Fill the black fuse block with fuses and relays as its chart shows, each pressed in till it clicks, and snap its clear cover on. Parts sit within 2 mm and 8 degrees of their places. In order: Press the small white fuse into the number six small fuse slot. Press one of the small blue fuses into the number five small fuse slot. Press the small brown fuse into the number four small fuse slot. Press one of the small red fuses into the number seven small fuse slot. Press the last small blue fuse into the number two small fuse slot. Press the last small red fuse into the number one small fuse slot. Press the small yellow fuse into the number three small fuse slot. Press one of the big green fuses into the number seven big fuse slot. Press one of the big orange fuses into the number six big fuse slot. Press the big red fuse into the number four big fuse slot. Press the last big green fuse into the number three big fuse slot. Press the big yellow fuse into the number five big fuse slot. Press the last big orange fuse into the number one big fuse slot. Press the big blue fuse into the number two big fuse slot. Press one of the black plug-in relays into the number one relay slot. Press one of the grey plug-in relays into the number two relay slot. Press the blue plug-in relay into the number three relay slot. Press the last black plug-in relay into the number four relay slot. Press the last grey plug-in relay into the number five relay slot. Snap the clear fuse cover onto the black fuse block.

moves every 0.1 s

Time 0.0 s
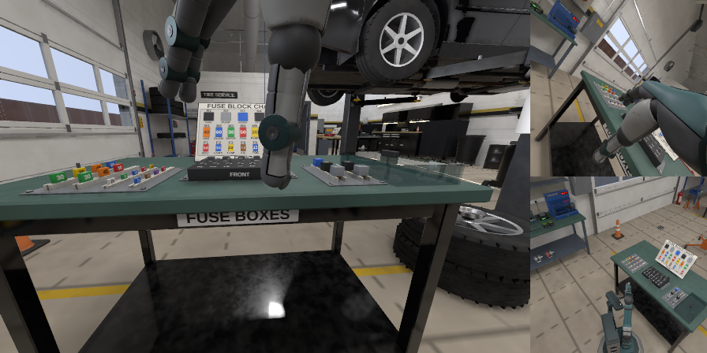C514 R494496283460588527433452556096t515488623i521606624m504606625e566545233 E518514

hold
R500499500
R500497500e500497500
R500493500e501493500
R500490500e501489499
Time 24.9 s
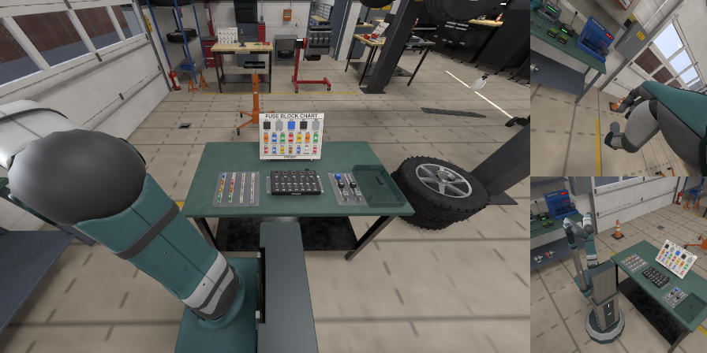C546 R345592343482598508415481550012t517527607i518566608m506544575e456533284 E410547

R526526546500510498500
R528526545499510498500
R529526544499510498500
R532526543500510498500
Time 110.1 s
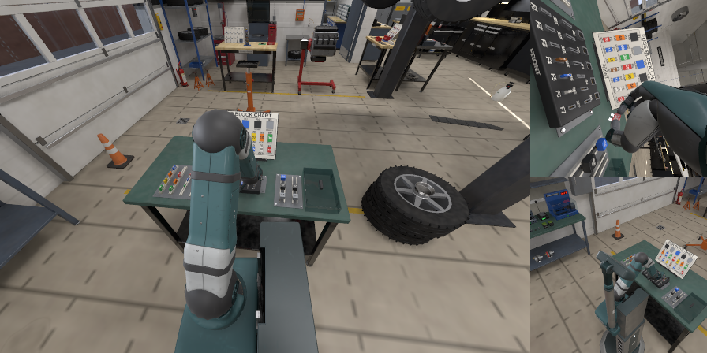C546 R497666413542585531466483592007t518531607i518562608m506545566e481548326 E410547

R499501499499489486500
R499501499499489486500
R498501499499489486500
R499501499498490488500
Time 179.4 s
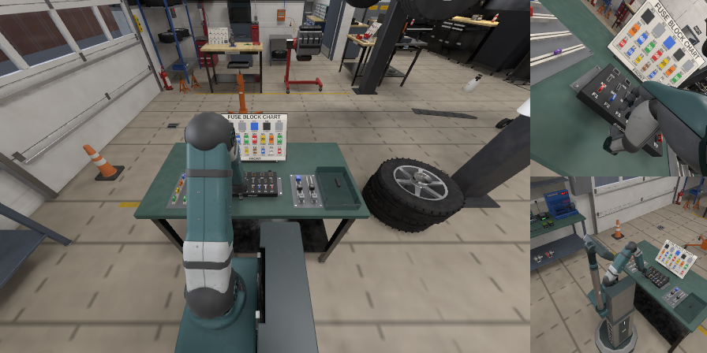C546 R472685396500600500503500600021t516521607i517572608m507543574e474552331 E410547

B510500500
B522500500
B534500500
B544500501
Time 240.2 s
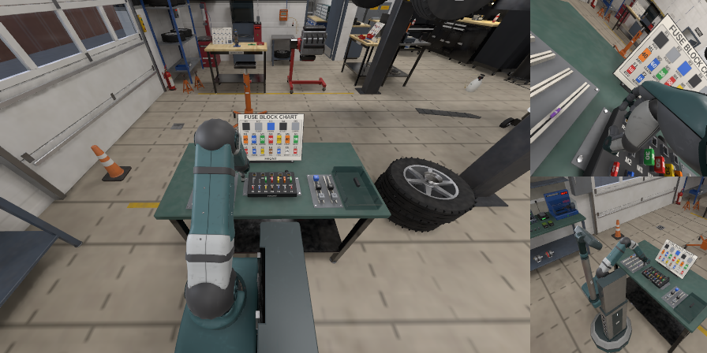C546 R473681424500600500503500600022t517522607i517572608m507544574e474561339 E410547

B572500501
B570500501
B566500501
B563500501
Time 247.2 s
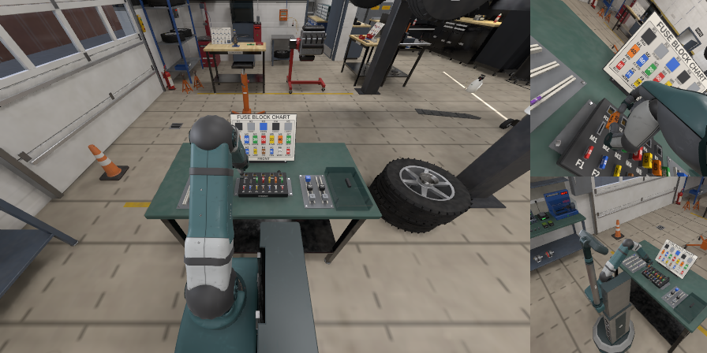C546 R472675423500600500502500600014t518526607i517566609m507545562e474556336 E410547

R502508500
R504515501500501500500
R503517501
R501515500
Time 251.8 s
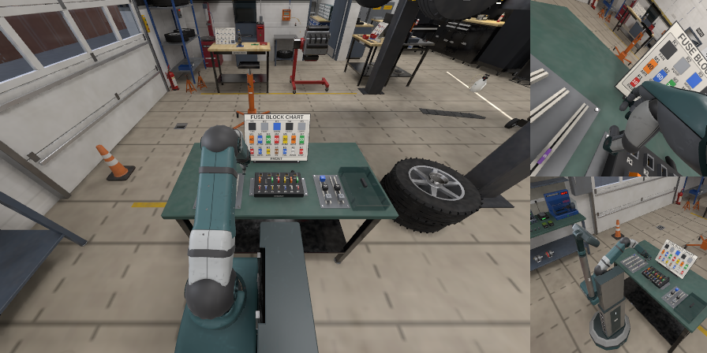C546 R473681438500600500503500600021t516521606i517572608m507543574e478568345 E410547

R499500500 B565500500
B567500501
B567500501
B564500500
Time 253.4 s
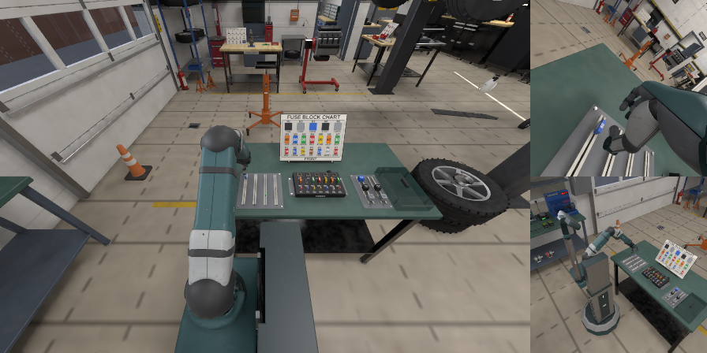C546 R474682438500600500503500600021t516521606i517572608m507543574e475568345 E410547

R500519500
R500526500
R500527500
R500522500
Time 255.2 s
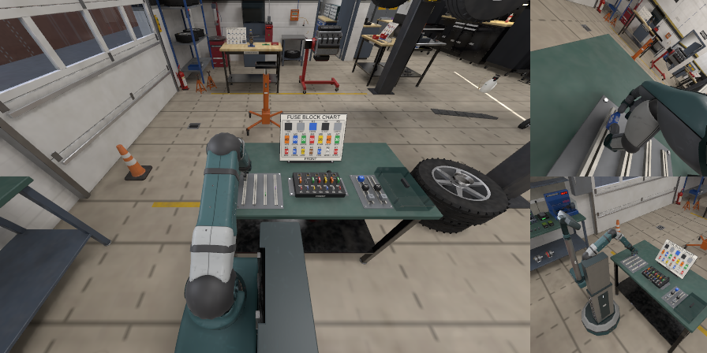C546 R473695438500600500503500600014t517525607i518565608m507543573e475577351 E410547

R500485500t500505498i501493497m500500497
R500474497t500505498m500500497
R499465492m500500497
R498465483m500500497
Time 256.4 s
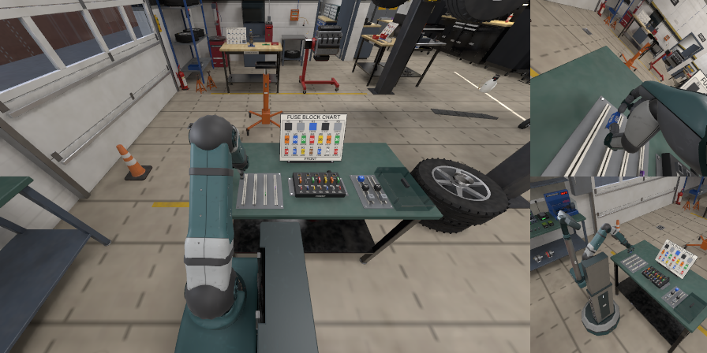C546 R472675422500600500502500600014t517526607i518566608m507543564e474556335 E410547

hold
B498500500
B490500500
B479500500
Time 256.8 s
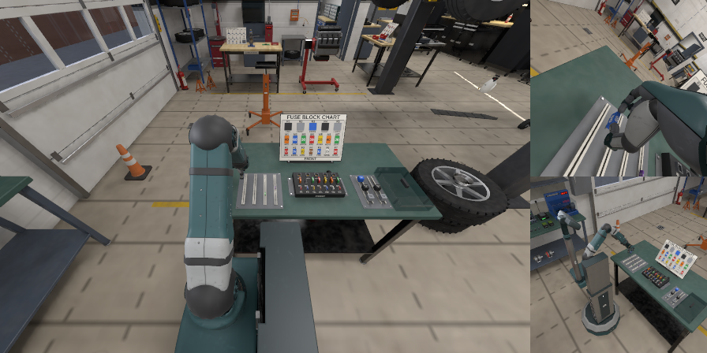C546 R473675422500600500502500600014t517526607i518566608m507544563e475556335 E410547

B468500500
B459500500
B451500500
B444500499
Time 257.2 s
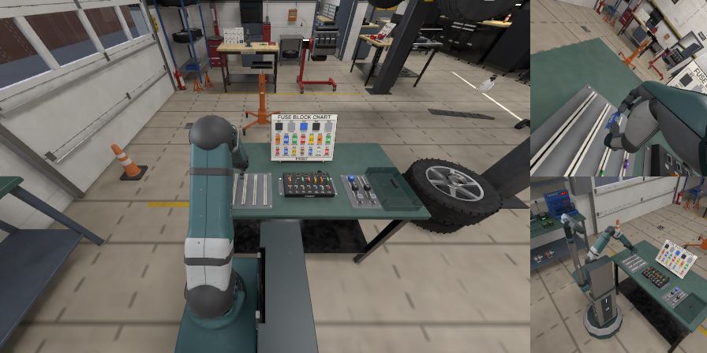C546 R472675422500600500502500600014t517526607i518566608m507544563e474556335 E410547

R501500500 B438500499
B433500500
B431500500
B432500500
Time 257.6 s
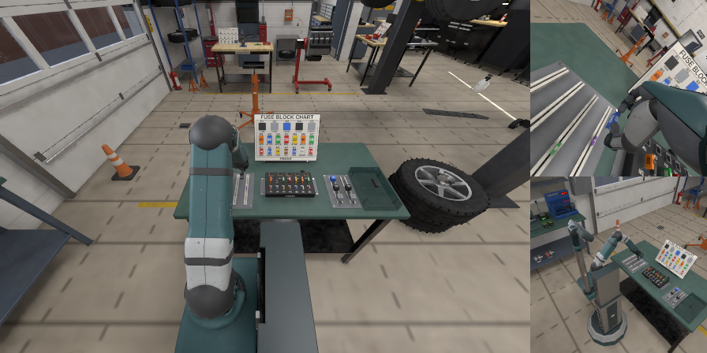C546 R472675422500600500502500600014t517526607i518566608m507544563e474556335 E410547

B434500499
B437500499
B441500500
B448500500
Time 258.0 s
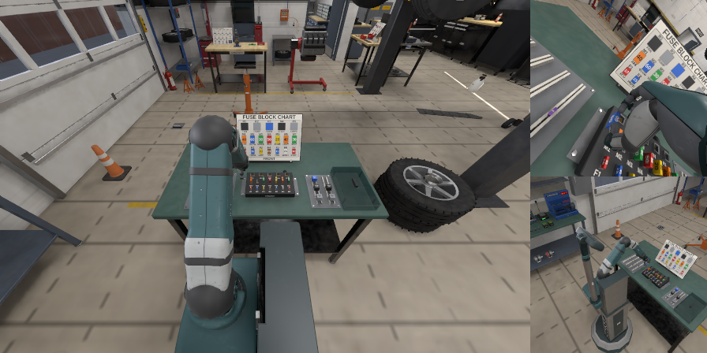C546 R472675422500600500502500600014t517526607i518566608m507544563e473556335 E410547

B456500500
B466500500
B476500500
B486500500
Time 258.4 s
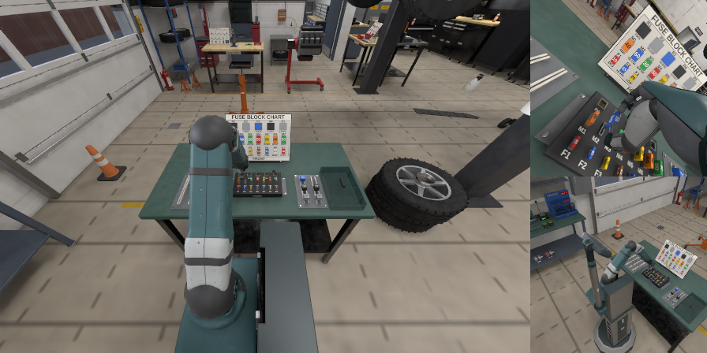C546 R472675422500600500502500600014t517526607i518566608m507544563e473556335 E410547

hold
hold
hold
hold
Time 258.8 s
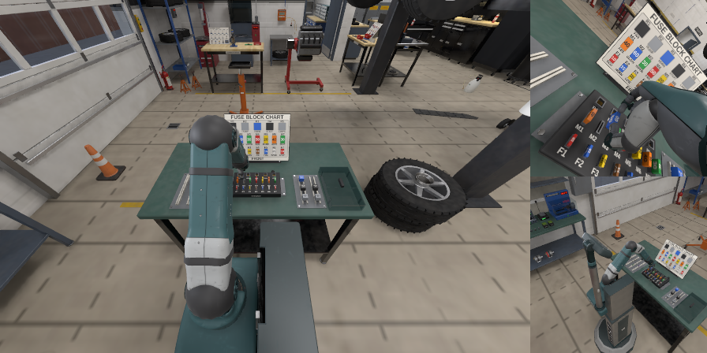C546 R472675422500600500502500600014t517526607i518566608m507544563e474556335 E410547

hold
R501508500
R501516501
R501518501
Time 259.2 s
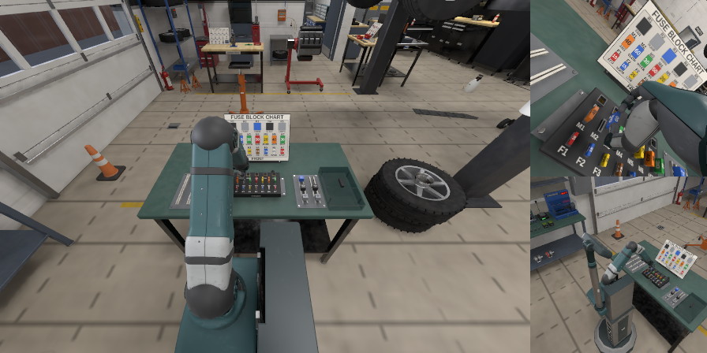C546 R472679423500600500502500600014t517526607i518566608m507544563e474558337 E410547

R501515501
R500510500t500506497i501493498m500501499
R500506499
R500503500
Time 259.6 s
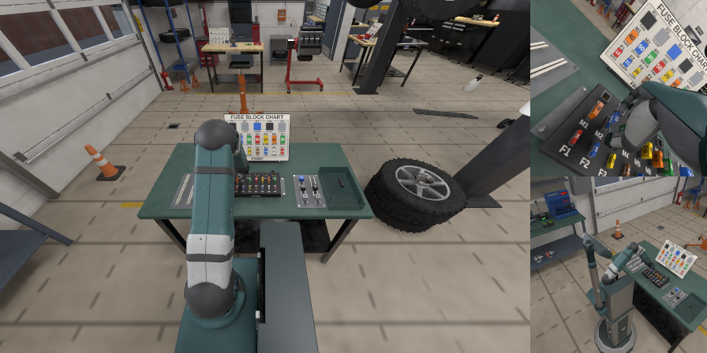C546 R472683423500600500503500600014t517526607i518566609m507545562e474561340 E410547

hold
hold
hold
Rt500512494i502486493m500499502
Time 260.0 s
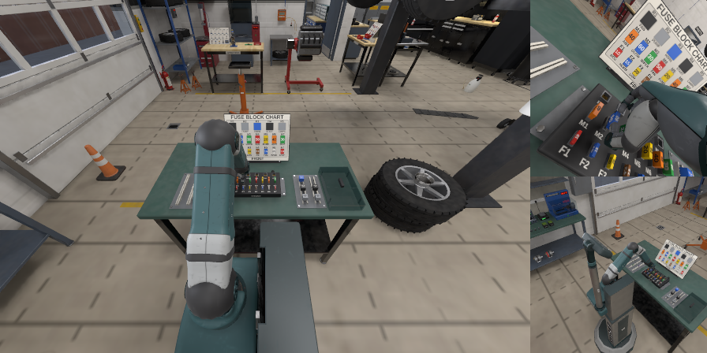C546 R473683423500600500503500600014t517527607i518566609m507545562e474561340 E410547

R500502499t501521490i504477487
R500503499t503527484i506472481
R500504499500500500500t503528484m500501500
R500506499t503529483i505471480m500501499
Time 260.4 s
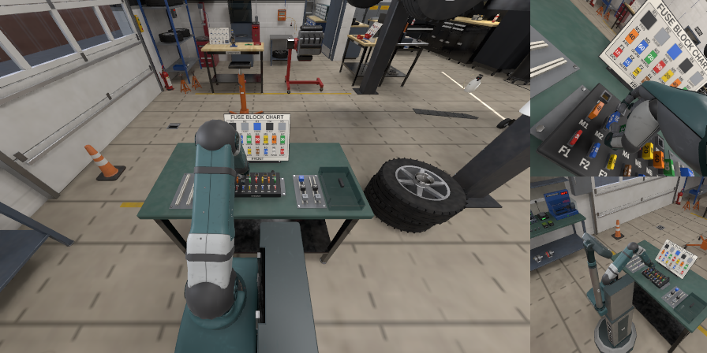C546 R473684423500600500503500600014t517527607i518566609m507545564e474562340 E410547

R500509498
R500511498
R500512498
R500514498
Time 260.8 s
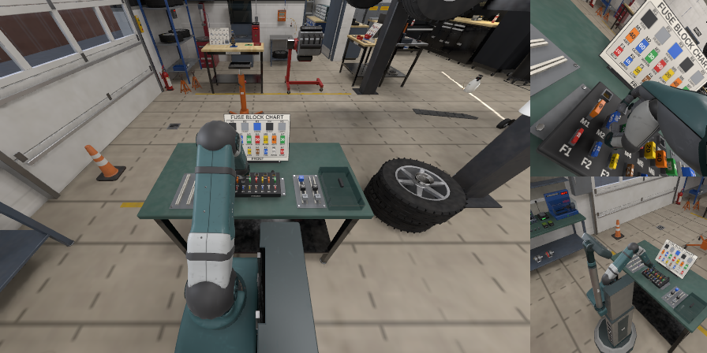C546 R473686423500600501503499600014t517527607i518566609m507545563e474563342 E410547

R499516498
hold
hold
R499506499t502522489i503476487
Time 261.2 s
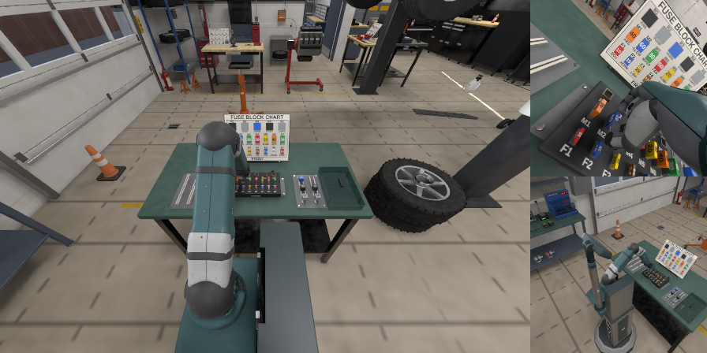C546 R473686423500600501503499600014t517527607i518567608m507545563e474563343 E410547

R499501499t501508497i501491497
R499499499t500499500i500501500
R499498498t499497500i499503500
R499491496t499494500i499506500
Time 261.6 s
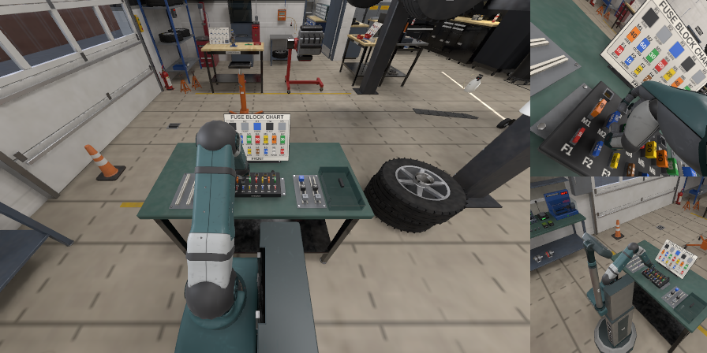C546 R473686422500600500503500600017t517525607i518569609m507545563e474562341 E410547

R498485493i498506499m500499505
R496487486500499500500t500497499m500500506
R494494481i499501499m500500506
R496499487m500500505
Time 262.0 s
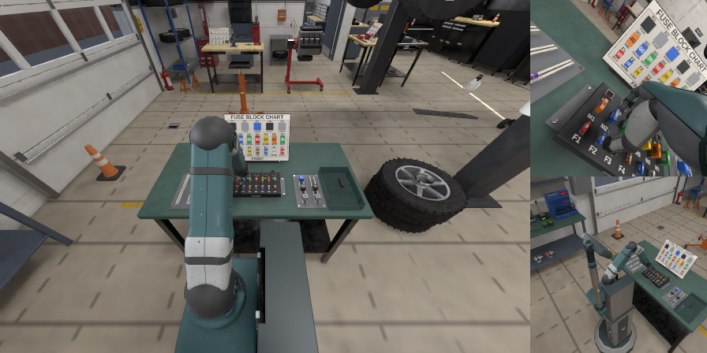C546 R471681416500600500502500600022t517521606i517573608m507545570e474557337 E410547

Ri500499500m500499505
hold
hold
hold
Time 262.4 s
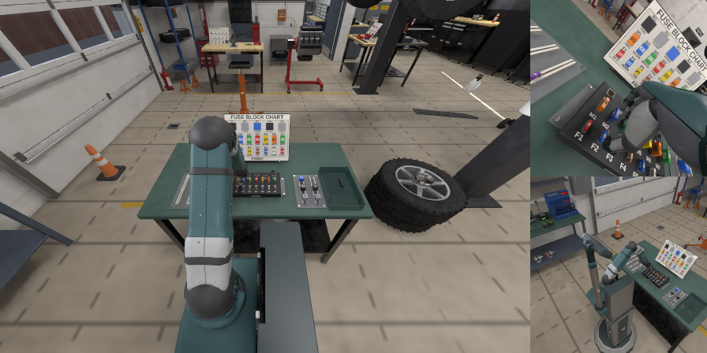C546 R471681416500600500502500600022t517521606i517572608m507544574e473557336 E410547

B494500500
B485500500
R501499500 B473500500
R502499500 B463500500
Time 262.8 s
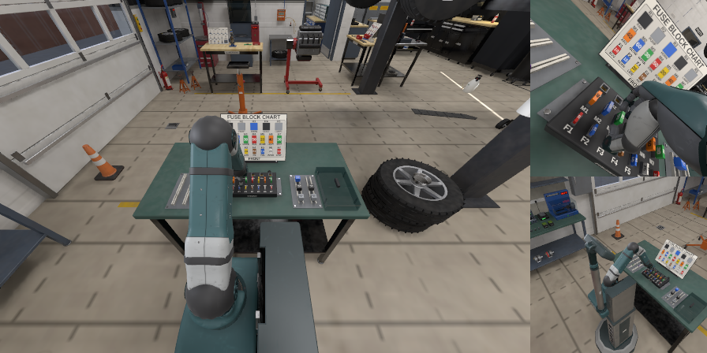C546 R471681416500600500502500600022t517521606i517572608m507544574e474557336 E410547

B453500500
B446500500
B440500500
B435500500
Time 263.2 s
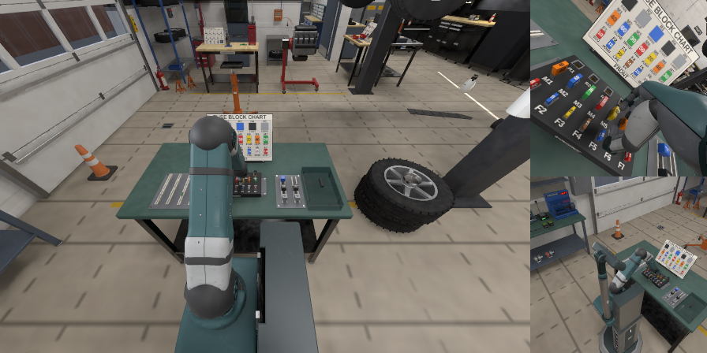C546 R471681416500600500502500600022t517521606i517572608m507544574e470557336 E410547

B432500500
B432500500
B433500500
B436500500
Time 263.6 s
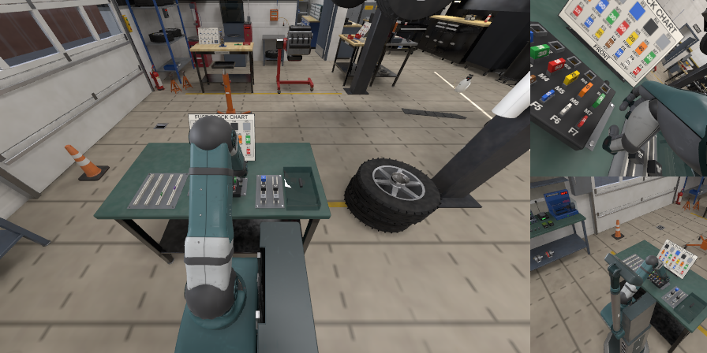C546 R471681416500600500502500600022t517521606i517572608m507544574e470557336 E410547

B441500500
B448500500
B457500500
B466500500
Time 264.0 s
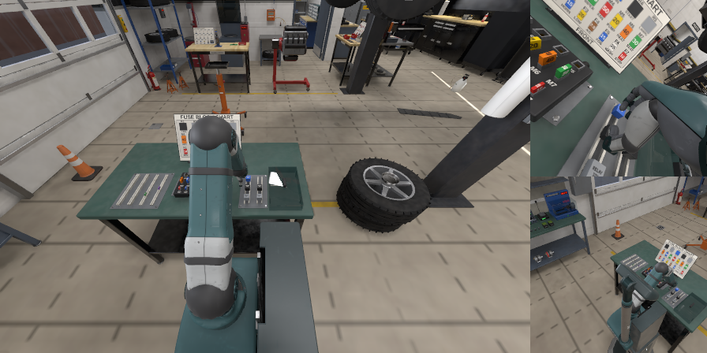C546 R470681416500600500502500600022t517521606i517572608m507544574e471557336 E410547

B476500500
B487500500
hold
hold
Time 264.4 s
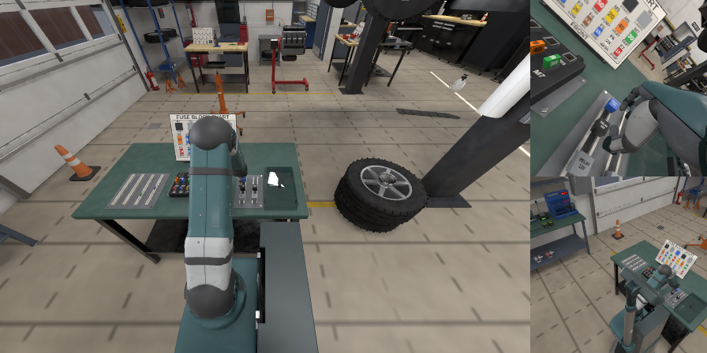C546 R470681416500600500502500600022t517521606i517572608m507544574e473557336 E410547

hold
hold
hold
hold
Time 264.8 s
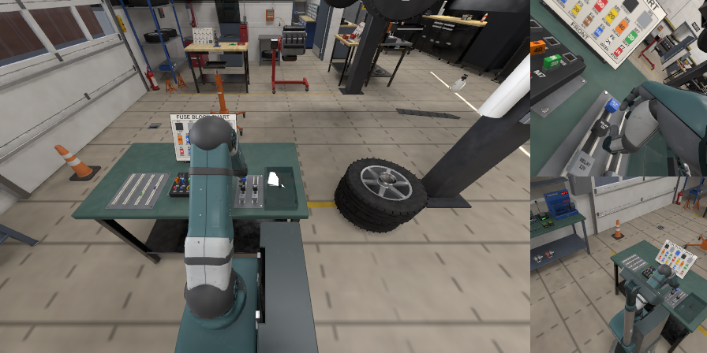C546 R471681416500600500502500600022t517521606i517572608m507544574e473557336 E410547

hold
R501510500t500501500i500499500
R502520500
R501525501
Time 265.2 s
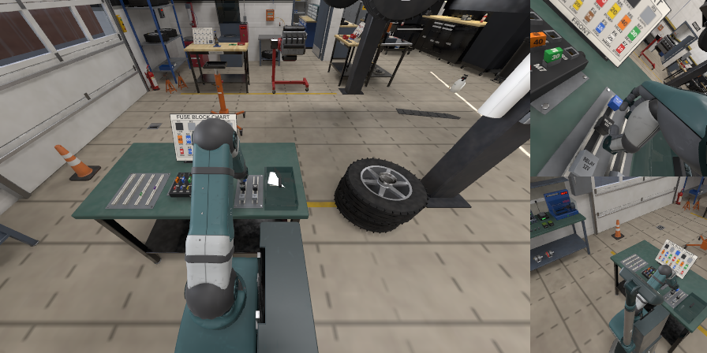C546 R471687416500600500502500600021t517522606i517571608m507544574e474560339 E410547

R501525501
R501520500
R500514499
R500507499
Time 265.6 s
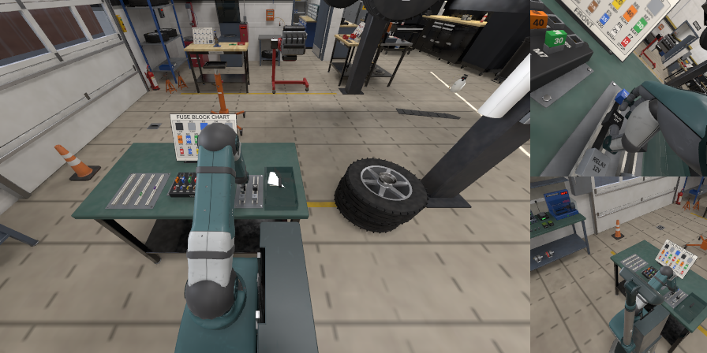C546 R471695416500600500502500600020t517522606i517571608m507544574e474565343 E410547

hold
R500500500
hold
Rt500504500i500495500
hold
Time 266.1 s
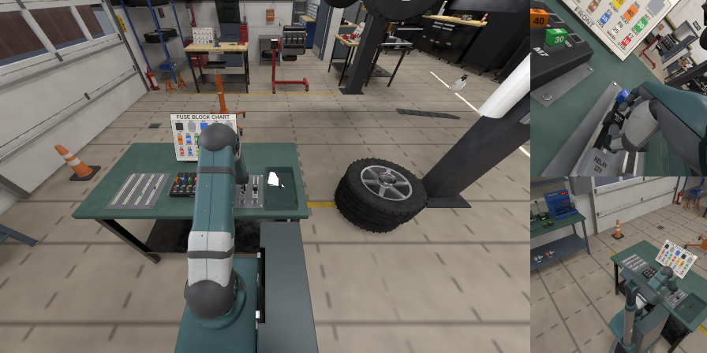C546 R471695416500600500502500600017t517524606i517569608m507544574e474566344 E410547

Rt500504500i501495500
Ri501495500
Rt500502500i500495500
Rt500498500i500499500
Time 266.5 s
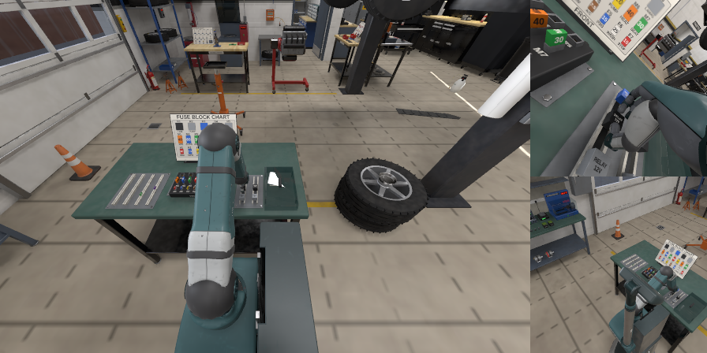C546 R471695416500600500502500600013t517526607i517565608m507544574e474566344 E410547

Rt500501499i500498498m500500499
Rt500504498i501496497m500500497
R500498500
R500488500t500505499i501493498m500500497
R500476501m500500497
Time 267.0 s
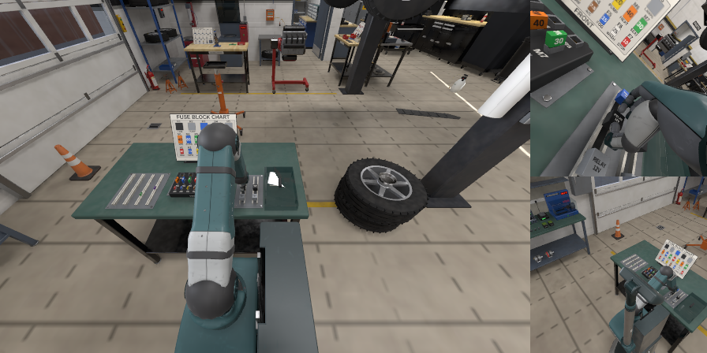C546 R471693416500600500502500600013t517527607i518565608m507544571e474564342 E410547

R500466508m500500497
R500462518m500500497
R499469532
R499478541t500505497m500500497
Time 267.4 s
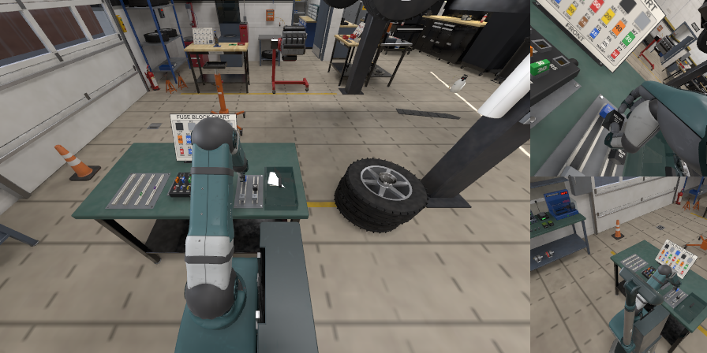C546 R471679424500600500502500600013t517527607i517565608m507544567e474559338 E410547

R499485539
R499489530m500500497
R499494516
R500498505
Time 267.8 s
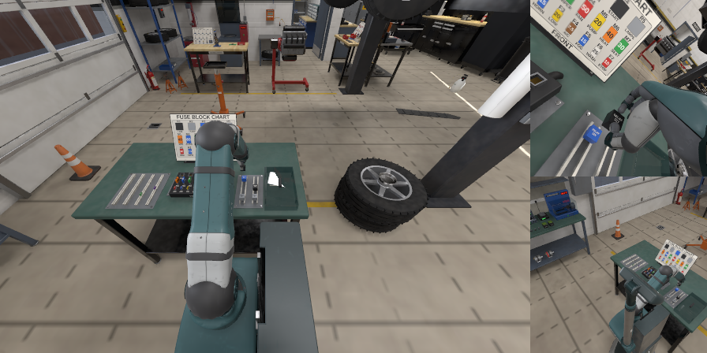C546 R471674436500600500502500600013t517527607i517565608m507544564e473563341 E410547

Rm500501499
hold
hold
B505500500
B515500500
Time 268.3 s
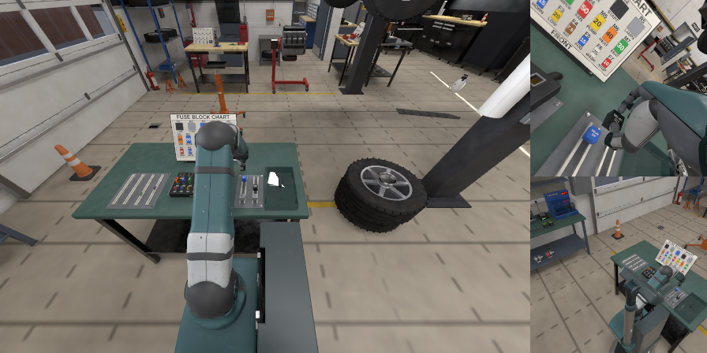C546 R471674437500600500502500600013t517527607i517565608m507545563e473563342 E410547

B526500500
B536500500
B545500500
B553500500
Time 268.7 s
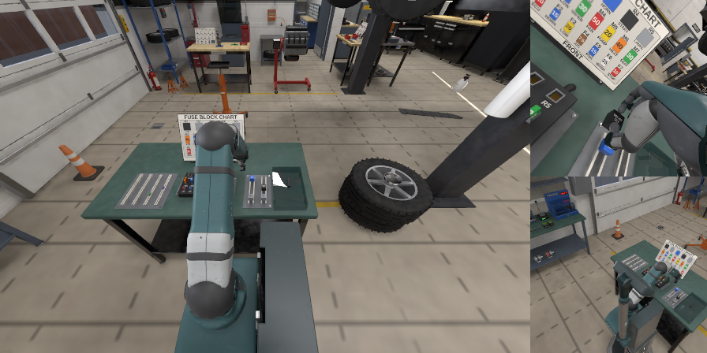C546 R471674437500600500502500600013t517527607i517565608m507545563e473563342 E410547

B559500500
B563500500
B566500500
B568500500
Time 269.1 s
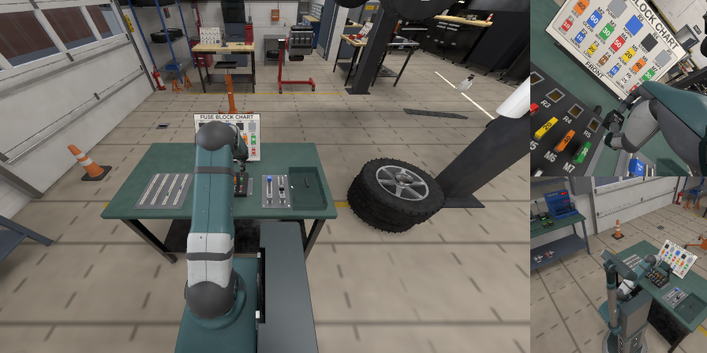C546 R471674437500600500502500600013t517527607i517565608m507545563e473563342 E410547

B569500499
B567500499
B563500500
B557500500
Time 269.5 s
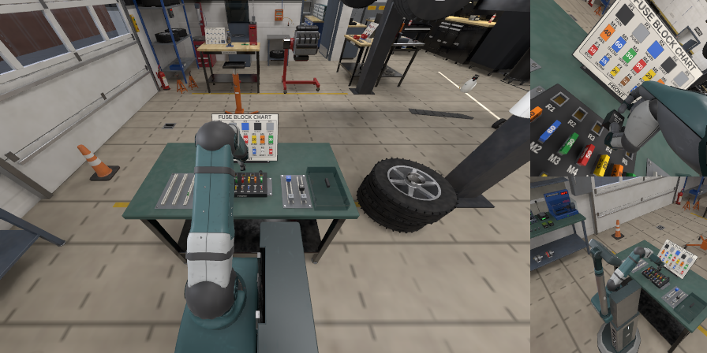C546 R471674437500600500502500600013t517527607i517565608m507545563e474563342 E410547

B550500500
B542500500
B533500500
B523500500
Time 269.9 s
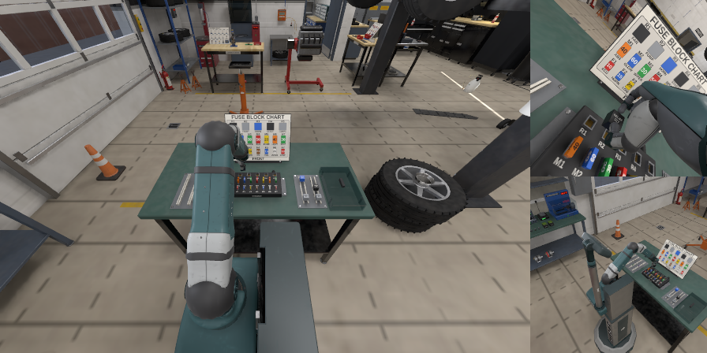C546 R471674437500600500502500600013t517527607i517565608m507545563e474563342 E410547

B512500500
hold
hold
hold
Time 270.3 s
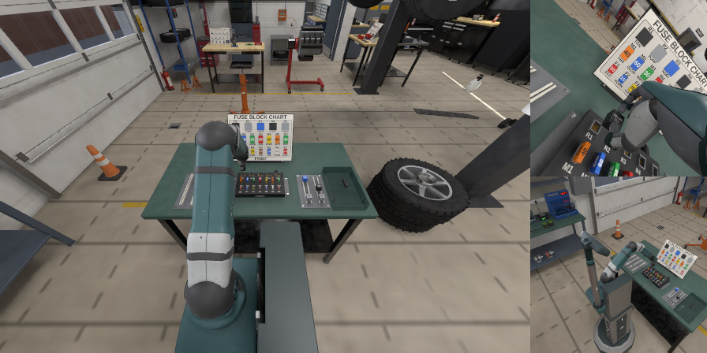C546 R471674437500600500502500600013t517527607i517565608m507545563e474563342 E410547

hold
hold
hold
hold
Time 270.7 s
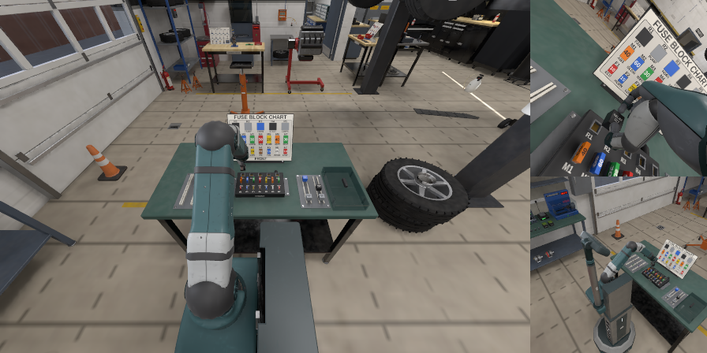C546 R471674437500600500502500600013t517527607i517565608m507545563e473563342 E410547

R497509499500499500500
R495518499
R496520499
R498517500
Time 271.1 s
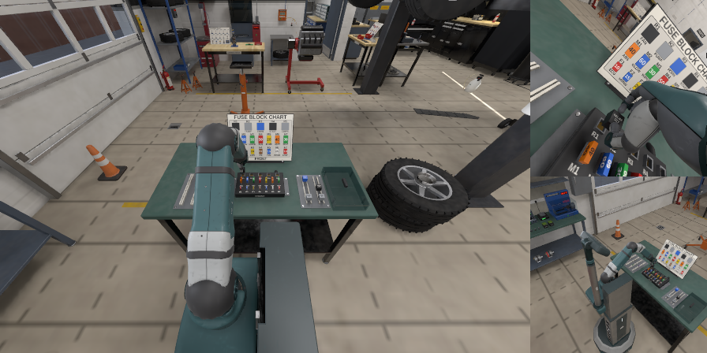C546 R470680436500600500501500600013t517527607i517565608m507545563e473566344 E410547

R499512500
R499508500
hold
R500501499
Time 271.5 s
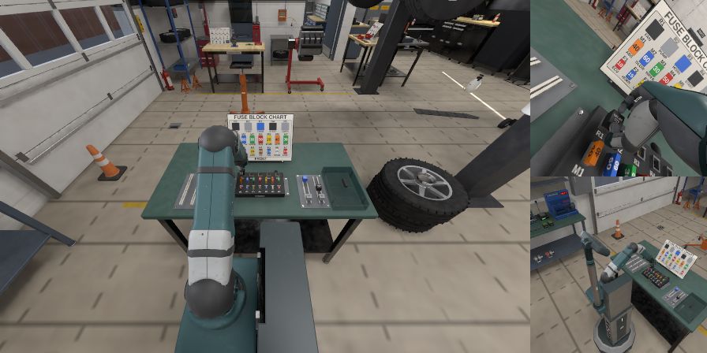C546 R469683437500600500501500600013t517527607i517565608m507545563e473568345 E410547

hold
hold
Rt500512494i503487493m500500502
R501502499t502522488i505478486
